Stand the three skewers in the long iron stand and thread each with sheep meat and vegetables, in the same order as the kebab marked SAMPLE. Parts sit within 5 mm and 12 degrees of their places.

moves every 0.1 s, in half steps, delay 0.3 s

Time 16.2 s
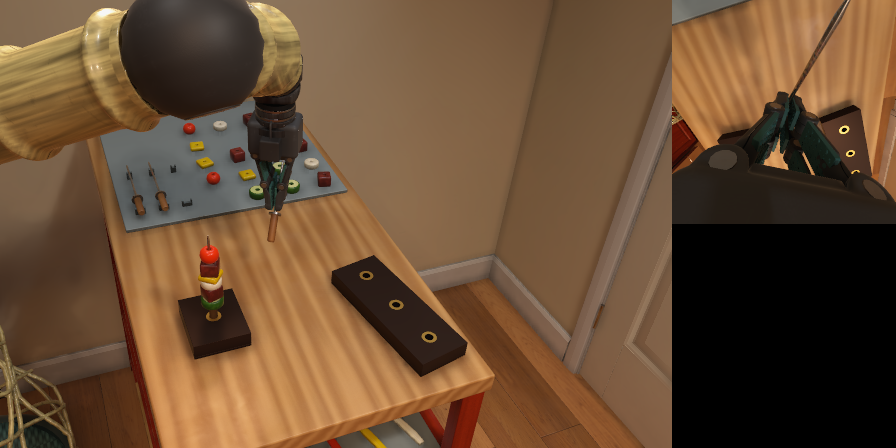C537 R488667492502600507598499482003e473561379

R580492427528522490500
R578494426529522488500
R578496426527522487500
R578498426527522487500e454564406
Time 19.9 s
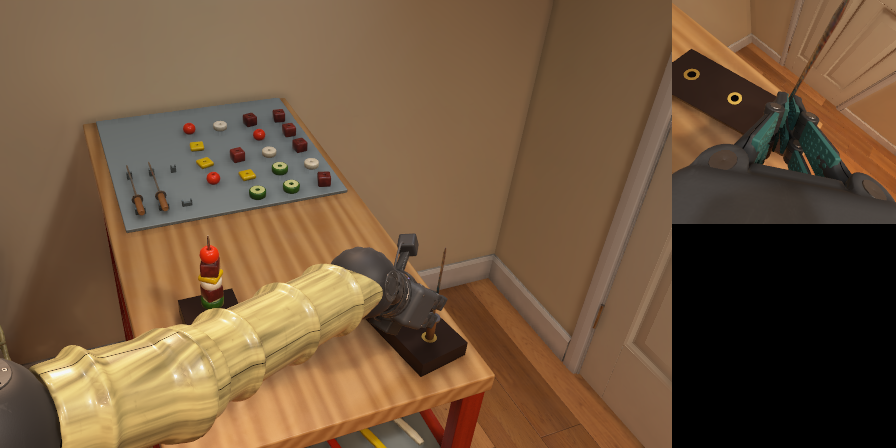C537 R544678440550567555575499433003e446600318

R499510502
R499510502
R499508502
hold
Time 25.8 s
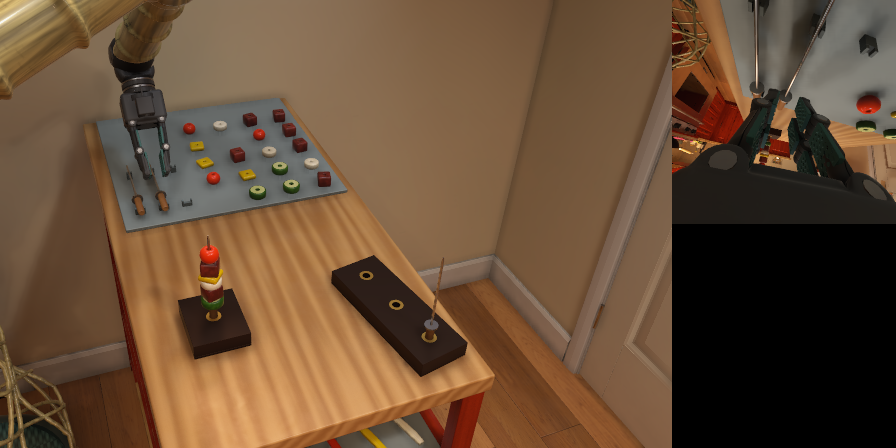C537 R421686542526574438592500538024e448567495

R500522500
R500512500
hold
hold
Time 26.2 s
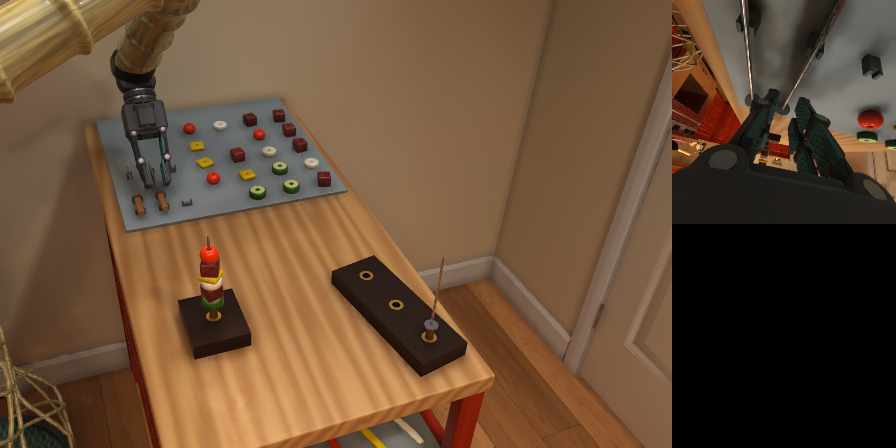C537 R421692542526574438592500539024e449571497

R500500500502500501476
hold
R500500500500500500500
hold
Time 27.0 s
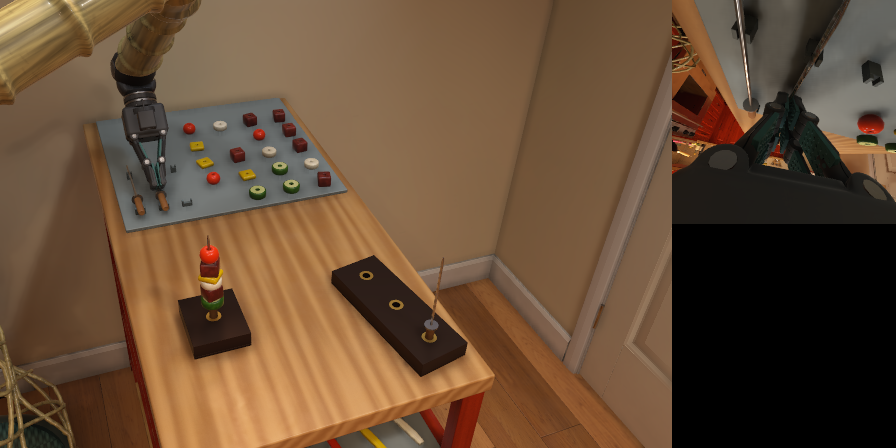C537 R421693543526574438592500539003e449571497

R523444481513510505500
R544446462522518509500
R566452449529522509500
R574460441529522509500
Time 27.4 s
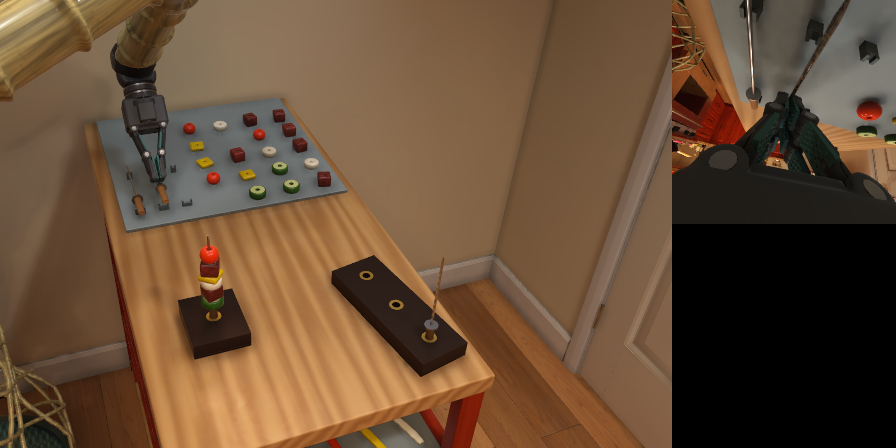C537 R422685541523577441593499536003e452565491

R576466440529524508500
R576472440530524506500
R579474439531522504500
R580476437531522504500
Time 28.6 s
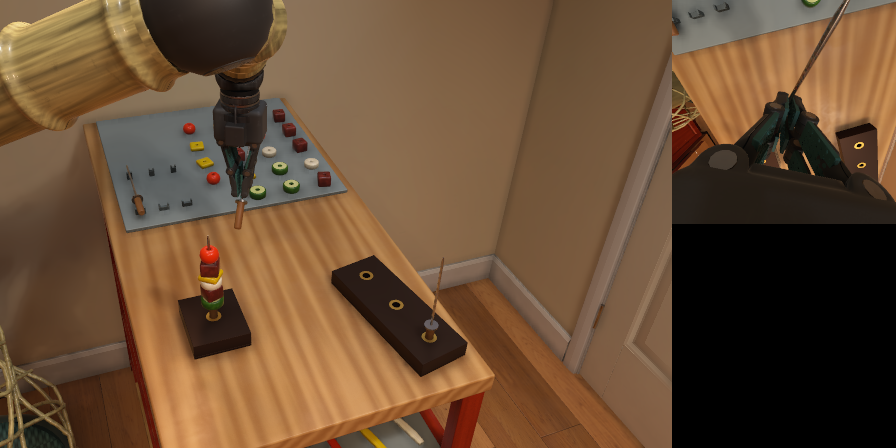C537 R473668503500600502599500486003e474557393

R581492438530522491500
R584492437531522489500
R584494437529524488500e464556386
R583496439529524486500e462558396
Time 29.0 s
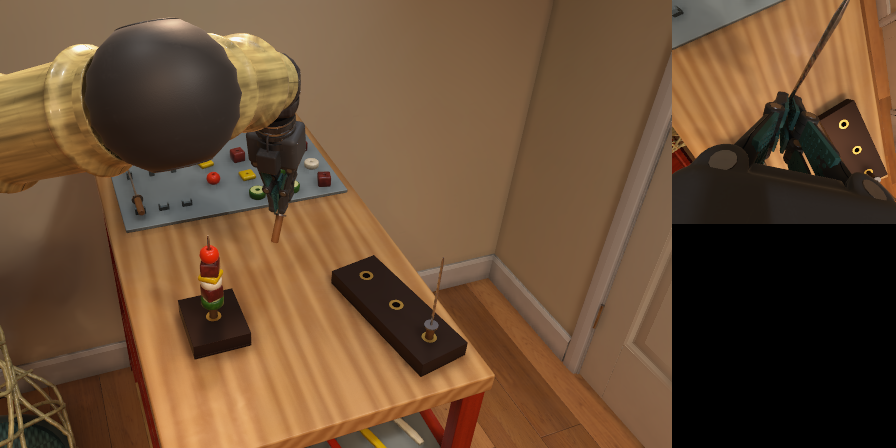C537 R493665488509596526595500468003e469565365

R583500439530522484500
R583502439528522483500
R584508437526524483500
R581514440527524481500
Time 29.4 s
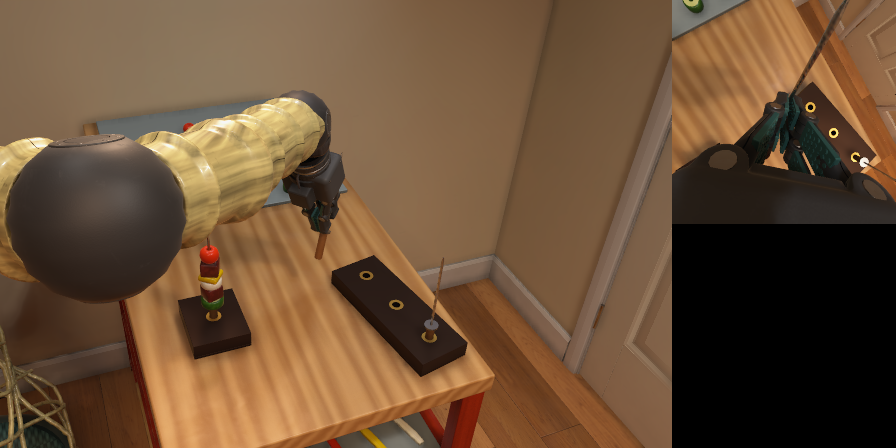C537 R511665474524587544588500452003e461577342

R575524444525522482500
R565534451522520483500
R543534468517514485500
R521528485509510489500
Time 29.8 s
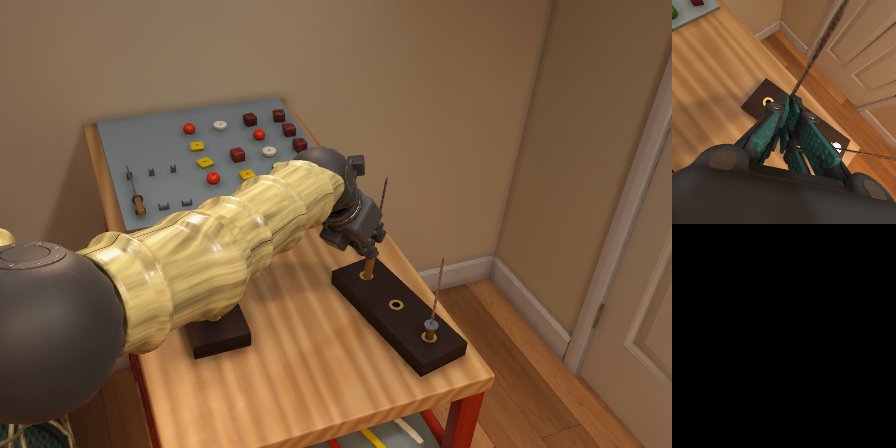C537 R526668462540575553580500440003e454589328

R506514496
R501504503501502498500
hold
hold
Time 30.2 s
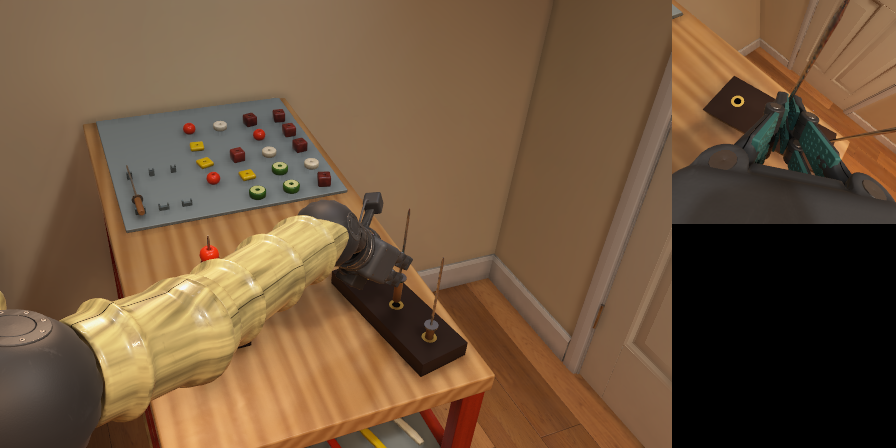C537 R533674457550567555575499433003e452596324

hold
hold
R498496504
hold
R497498503
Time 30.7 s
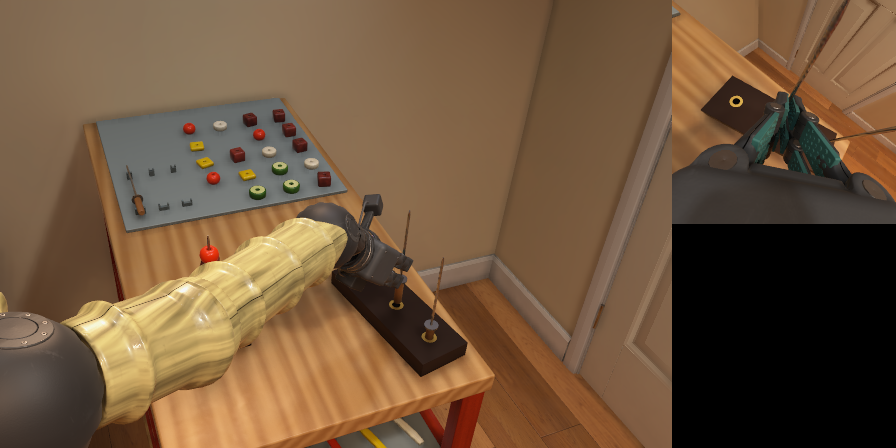C537 R533674458550567555575499433003e452596324

hold
hold
hold
R500502500
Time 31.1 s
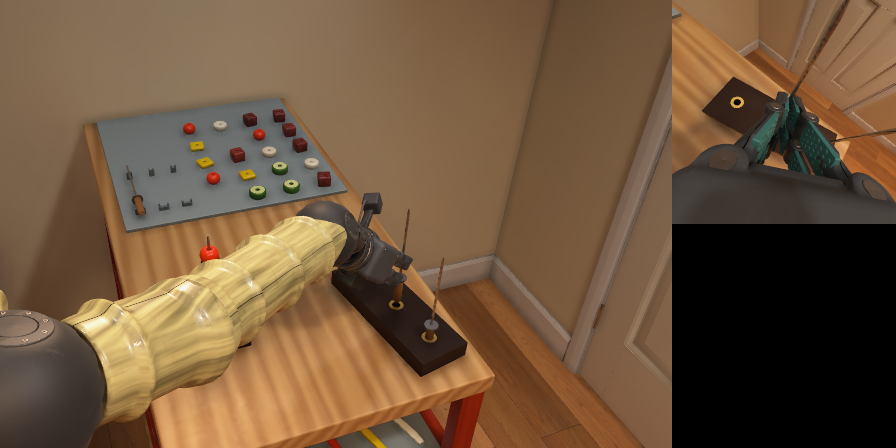C537 R532674458550567555575499433003e452596324

R500506500
R500510500
R499510502
R499510502
R499510502
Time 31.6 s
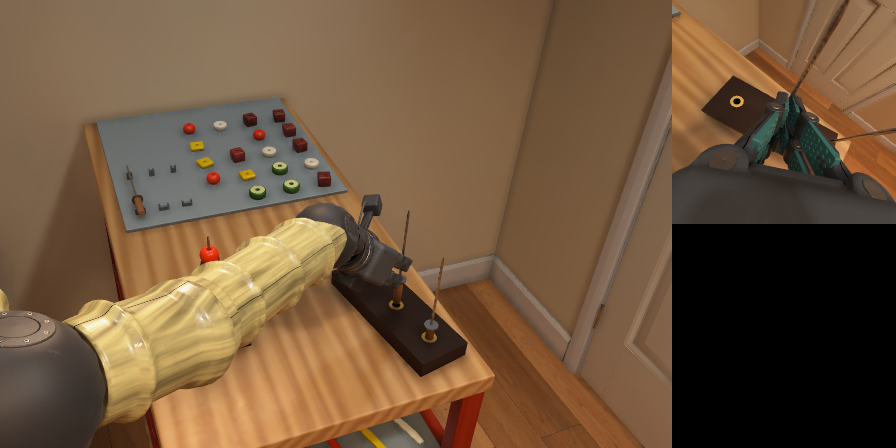C537 R533675458550567555575499433003e452596325

R497510501
R497510501
R500510500
R500510500
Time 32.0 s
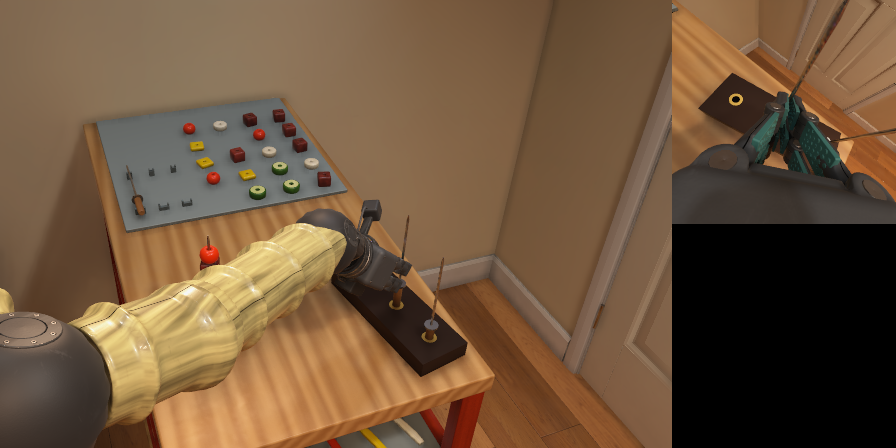C537 R533677458550567555575499433003e453597325

R499510502
R499510502
R500510500
R498510499
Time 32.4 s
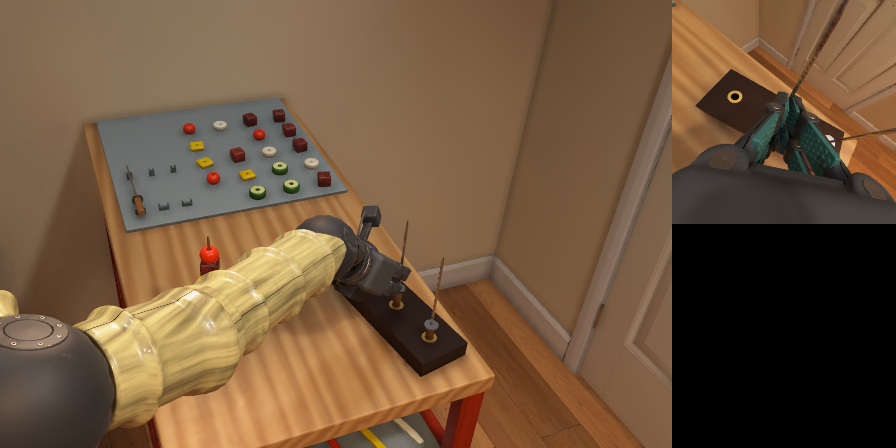C537 R533680458550567555575500433003e453598326

R497508501
hold
hold
R499502502500500500518
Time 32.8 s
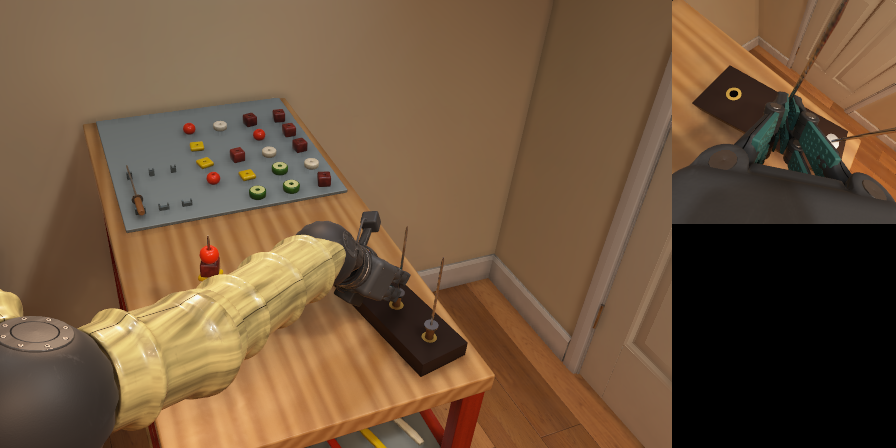C537 R532682458550567555575499433003e454599326

hold
hold
hold
R498496499
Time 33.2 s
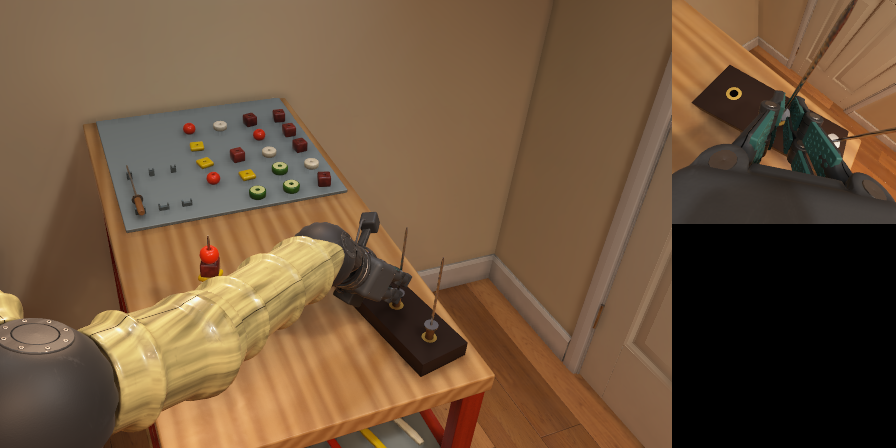C537 R533682458550567555575499433024e454599326

R489486489
R477474482499498502500
R454468492493492508500e478486480
R433470511484484513500e490472494
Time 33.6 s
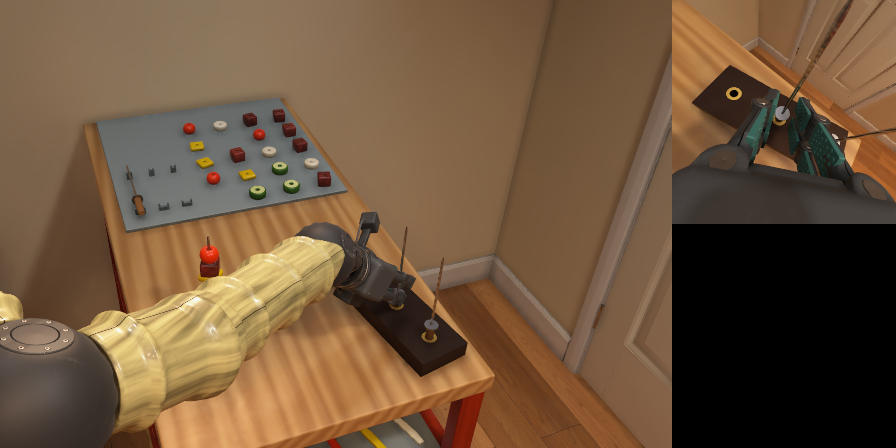C537 R532681457550567555575499433024e452599324

R420478532478480517500
R414484547475478518500
R411490554473478517500
R413494555472478516500
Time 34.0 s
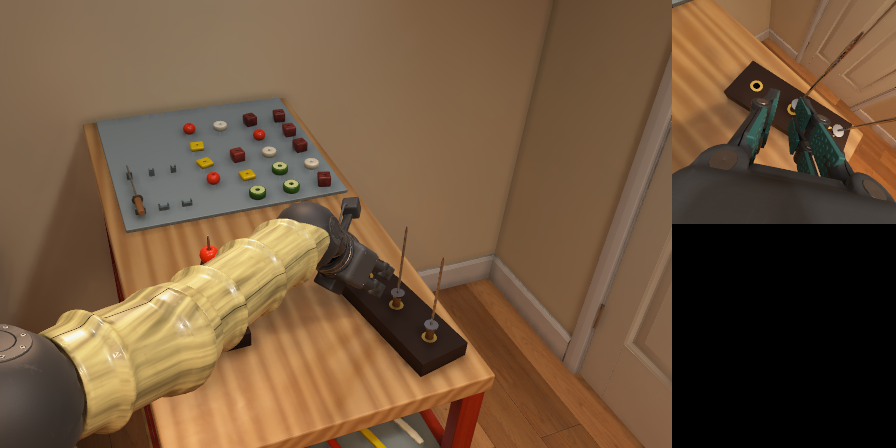C537 R519675458539575553581499441024e450594323

R414496558472476516500
R415498560472476515500
R415500560471478514500e548444595
R416500558471478514500
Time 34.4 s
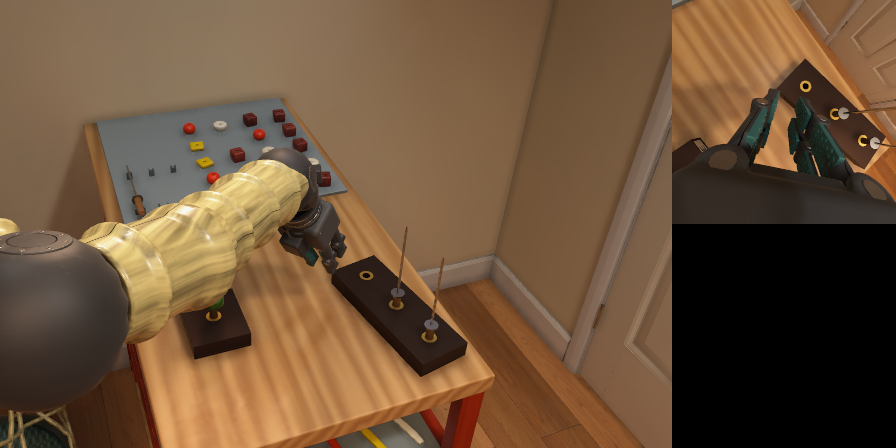C537 R499674471520589540590499457024e458581336

R418500559469478511500
R417500561470478509500
R419502562471476508500
R419502562471476508500
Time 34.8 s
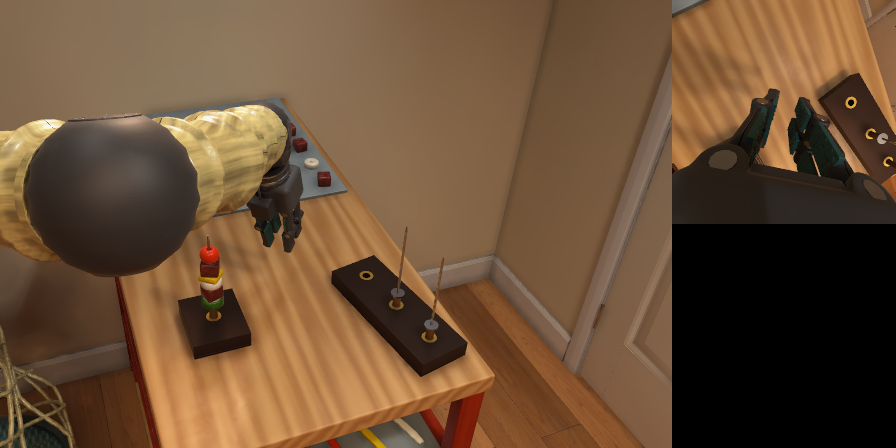C537 R481674483508597522596499471024e467569358

R419504560469478507500
R421504561470480505500
R421504561471478503500
R421504561471478503500e505486651
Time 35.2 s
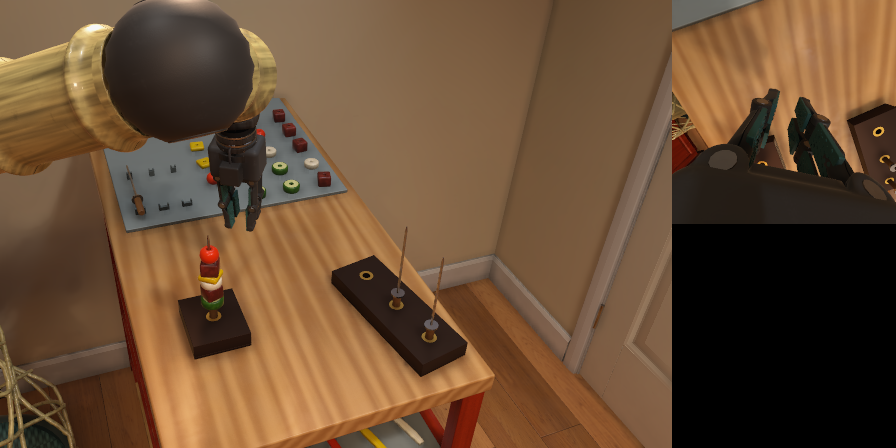C537 R463675496501600501599499488024e474559387

R424506560470478501500
R426508560470478501500
R423508561470478499500
R423510561471480497500
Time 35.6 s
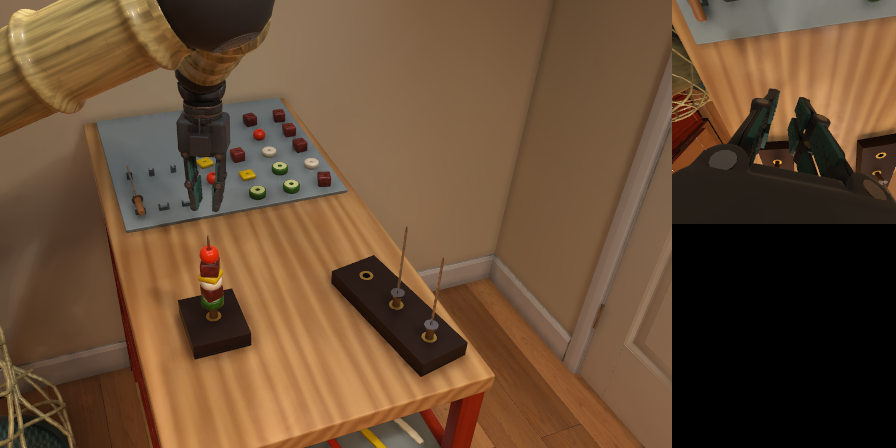C537 R449676507501598481600499503024e474554420

R423512561470480494500
R426512560470478494500
R426514560470478494500
R426518560473478493500
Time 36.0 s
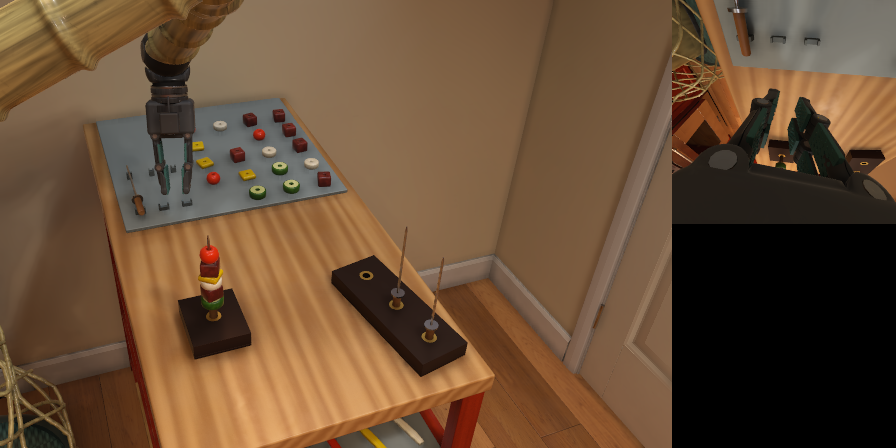C537 R432678521508591460598499518024e467554454

R430522556475480492500
R440524547478482491500
R459522533483486493500
R477518519489492495500
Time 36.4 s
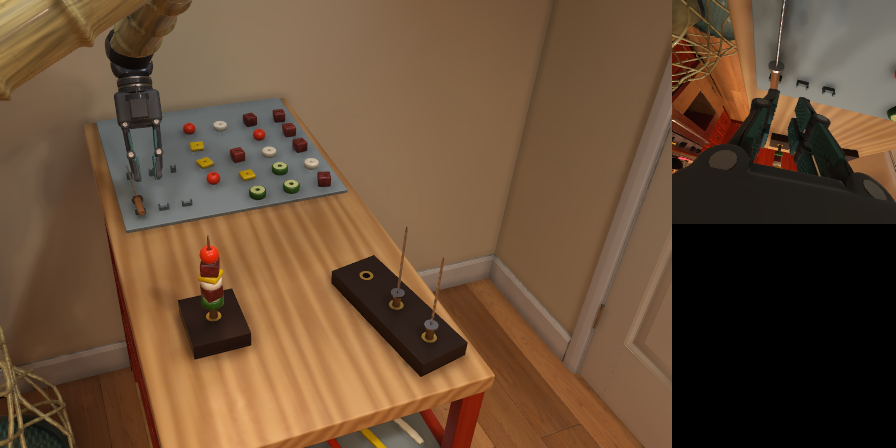C537 R416681533520581444594500534024e454560485

R491510507
hold
hold
hold
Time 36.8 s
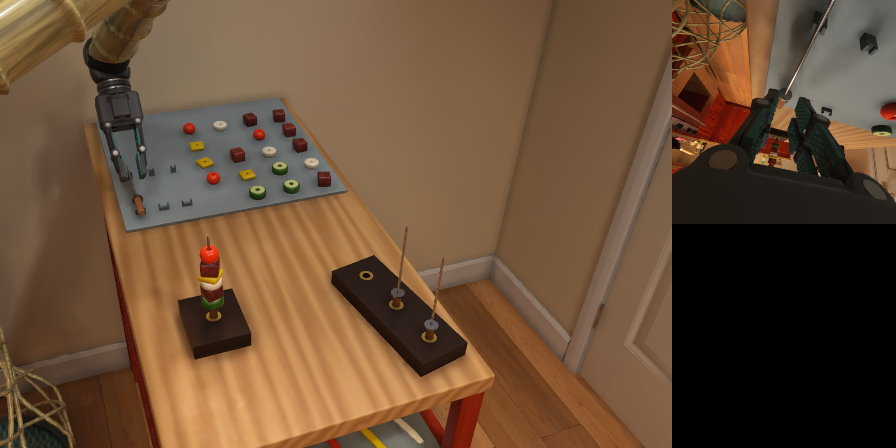C537 R410685538527574439592500540024e446565497

hold
R503500499
hold
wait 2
R500512500
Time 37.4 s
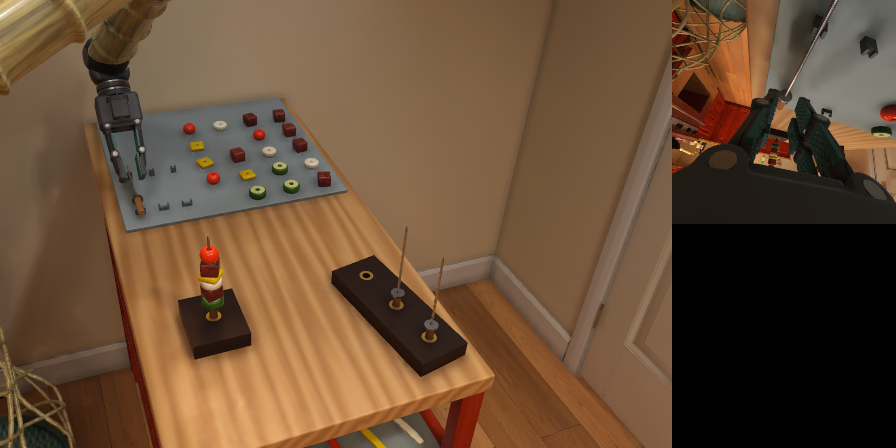C537 R410685538527574439592500540024e446564497

R501524498500504500500
R502530501
R502528501
R500522500
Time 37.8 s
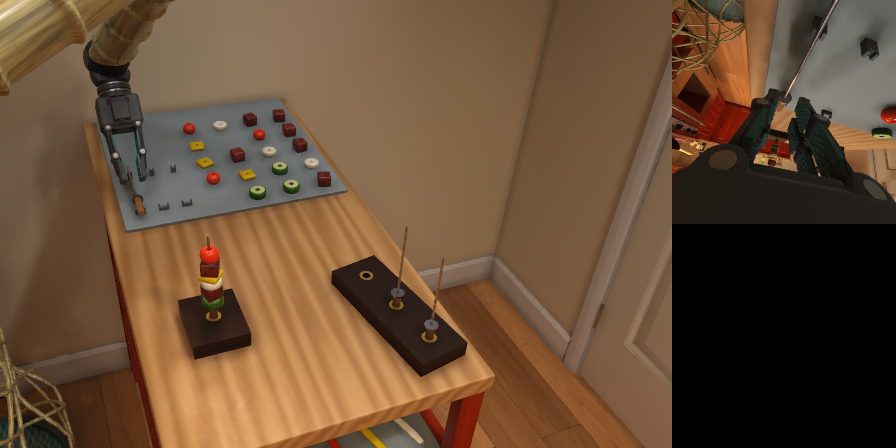C537 R410688538526574438592500539024e446566498

R498514499
hold
hold
R500500500500500500476
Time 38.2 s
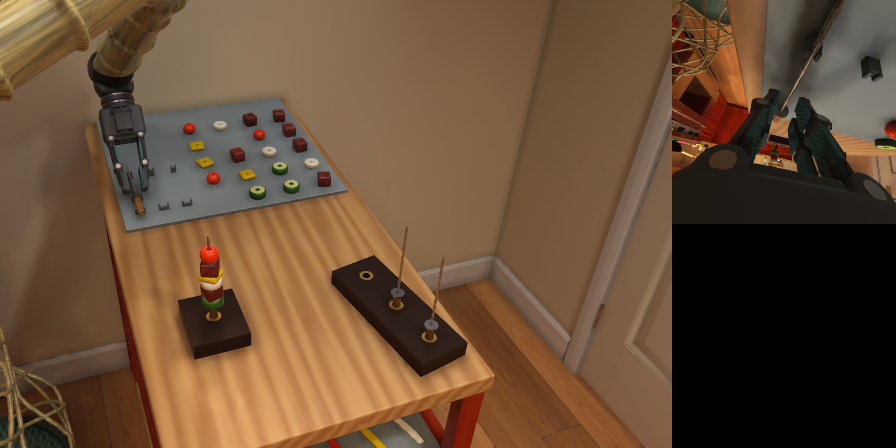C537 R411693538526574438592500538024e447570499

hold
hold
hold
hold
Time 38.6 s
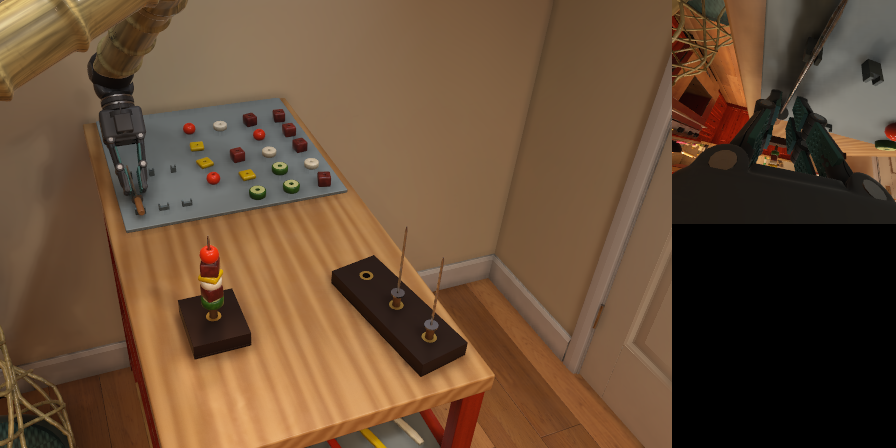C537 R410693538526574438592500538003e446570499

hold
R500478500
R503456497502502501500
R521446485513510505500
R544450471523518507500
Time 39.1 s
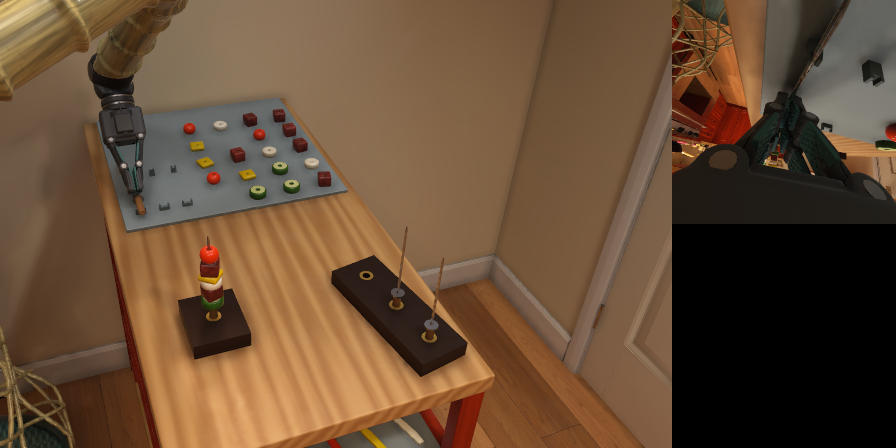C537 R411691538526574438592500538003e446569499

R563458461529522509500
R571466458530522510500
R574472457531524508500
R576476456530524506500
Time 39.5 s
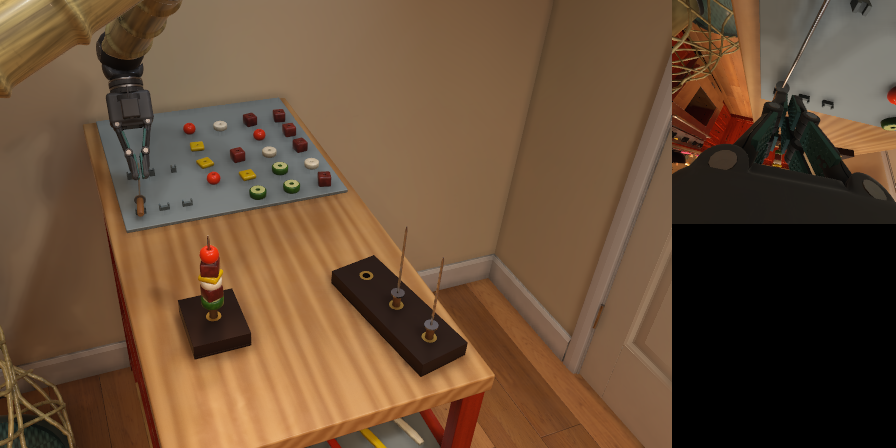C537 R419681533516584448596499528000e456559480

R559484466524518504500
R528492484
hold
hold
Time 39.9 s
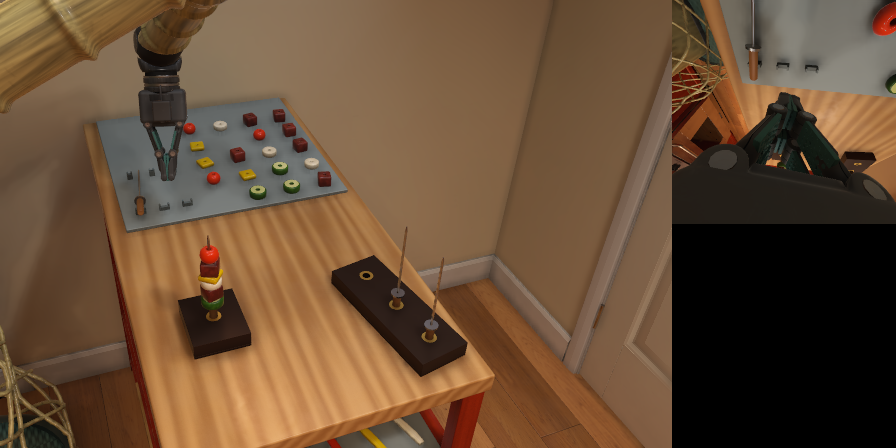C537 R434676524505594465599499513000e468554452

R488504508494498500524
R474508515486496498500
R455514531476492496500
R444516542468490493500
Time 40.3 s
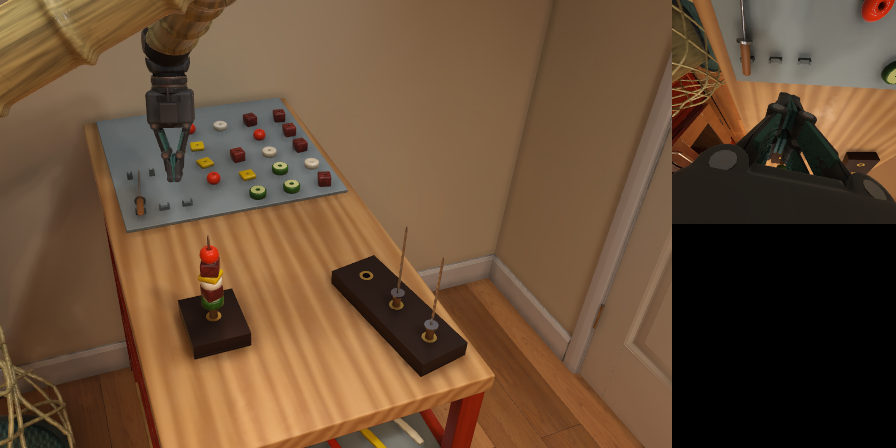C537 R433676524505593463599500513003e468554452

R439518544465490495500
R440520540465490495500
R444524536468492493500
R452526532471492492500
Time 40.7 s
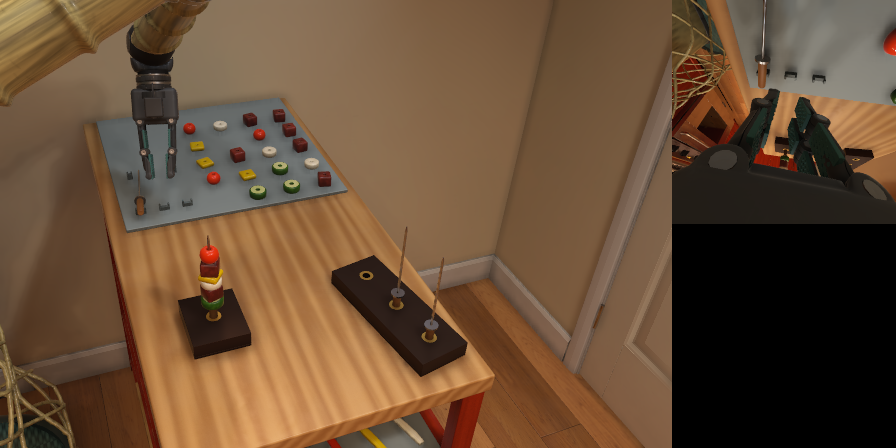C537 R423679532511584446598500519024e459559476

R467522523479494494500
R482518512488496497500
R494510504496498498500
R498504499498498499500
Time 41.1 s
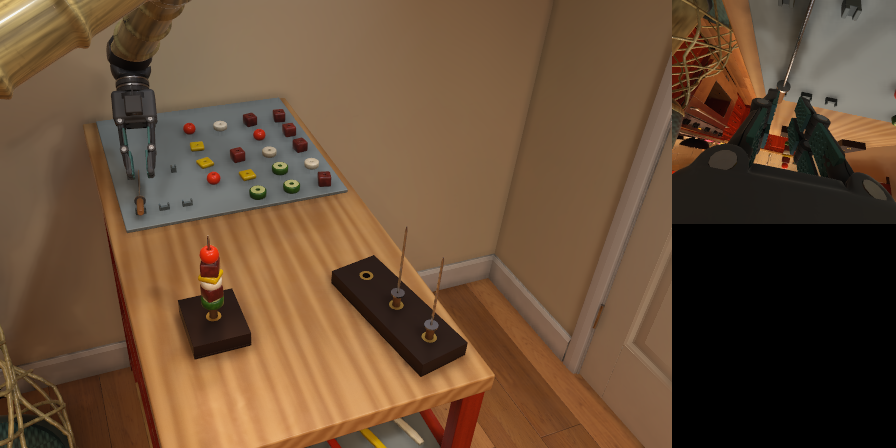C537 R413684539518570431597500524024e448567497

hold
hold
R501510498502500501500
R502522496
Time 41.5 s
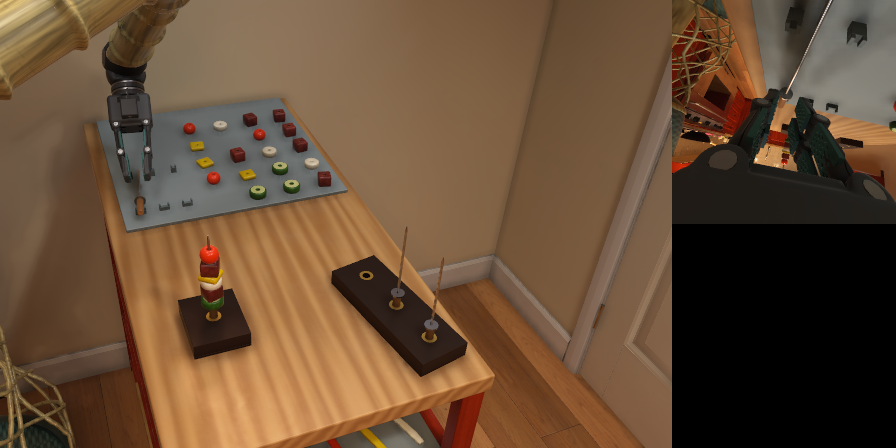C537 R412686539519568429597500526024e446569499

R502530496
R500530500
R500522500
R500512500
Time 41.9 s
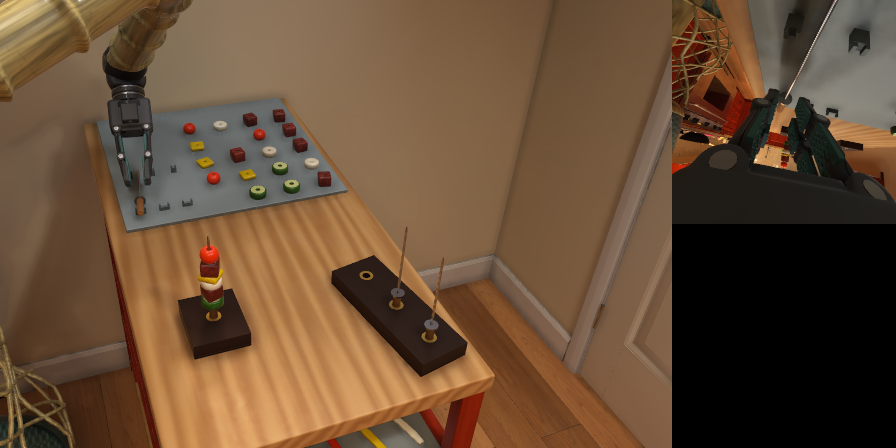C537 R412690539519569430597500526024e447571500

R501506498
hold
hold
R500498500500500500476
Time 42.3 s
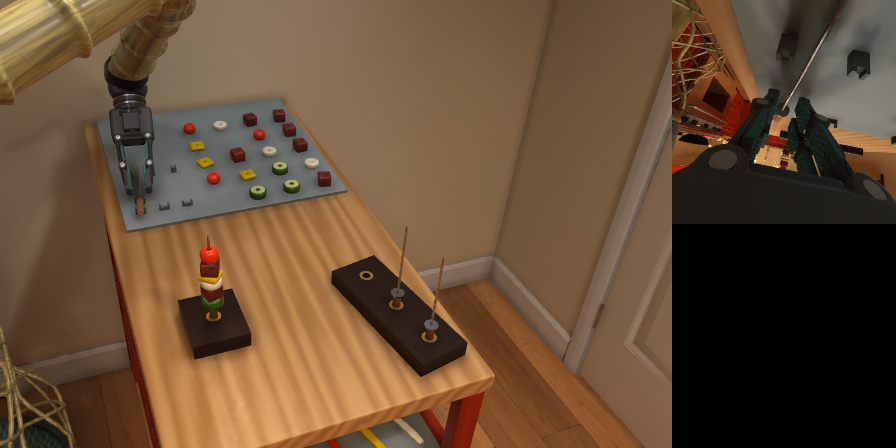C537 R412693539519569430597500526024e447574501

hold
hold
hold
hold
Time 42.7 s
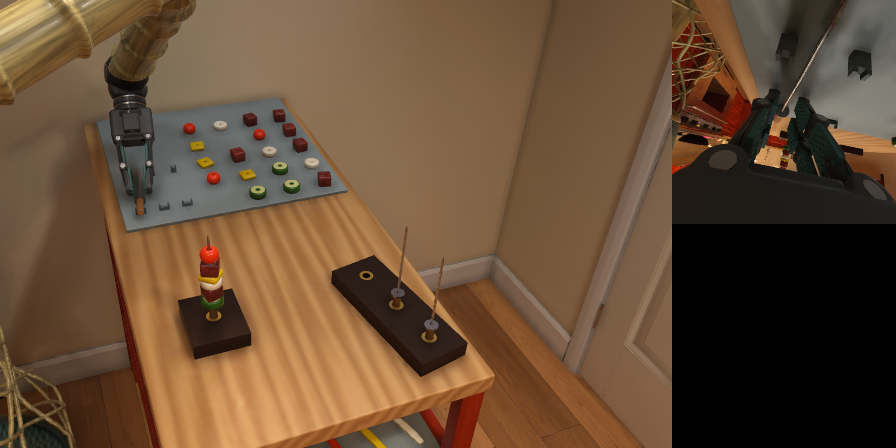C537 R412693539519569430597500526005e447574501

hold
hold
hold
R497500501
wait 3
R500478500
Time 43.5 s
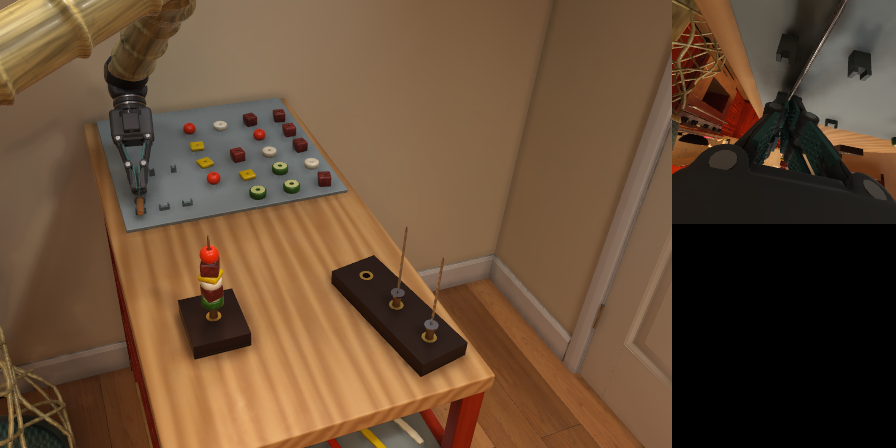C537 R412693539519569430597500526003e447574501

R503458497504502502500
R521448485514508503500
R542448472524516505500
R561456462532520507500
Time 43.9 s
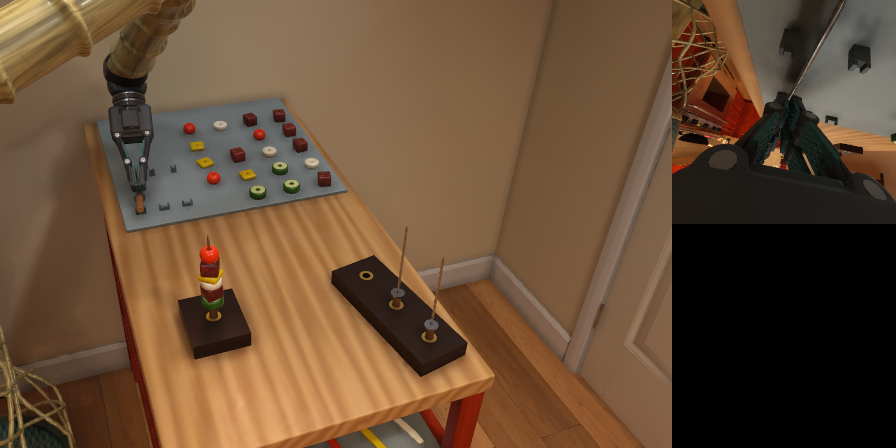C537 R412689539518569430597500525003e447570499

R569464457535520505500
R572472456533520505500
R574476457533520503500
R577480454533520503500
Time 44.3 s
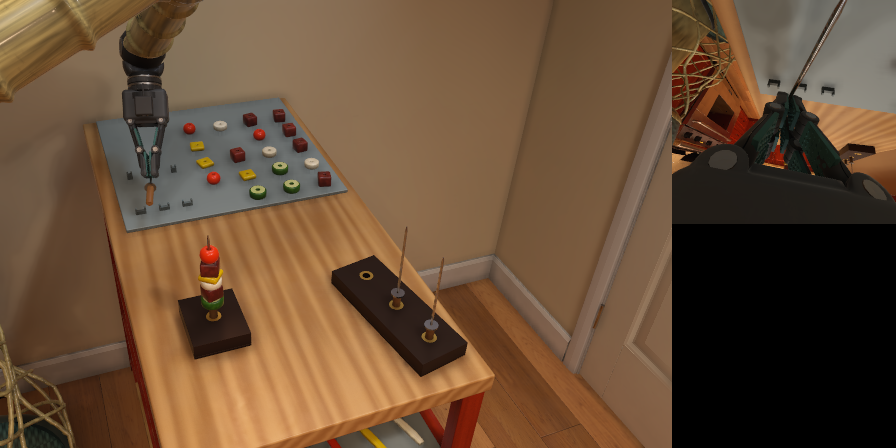C537 R424679531508583445599499513003e460559475

R576480451532520500500
R576482451533520498500
R576484456533520498500
R576486456534520497500
